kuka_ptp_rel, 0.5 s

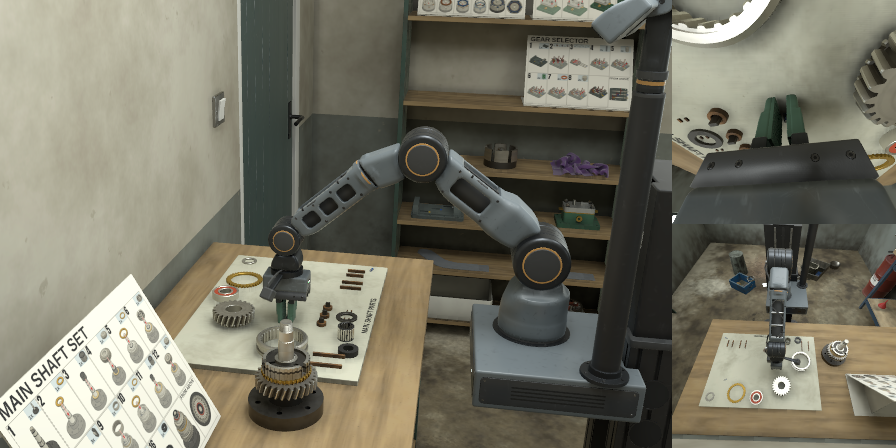R joints 1 45 86 0 48 90, 583 -8 24, 0 0 -100, 100 -2 0, 10. Torso joints 528. Base. Camera 269 1510 793, 13 -93 -34, -99 -15 2

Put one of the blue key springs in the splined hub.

PTP_REL {A1 0.01, A2 -0.49, A3 0.07, A4 0.00, A5 0.41, A6 -0.01}
GRIP(0.4)
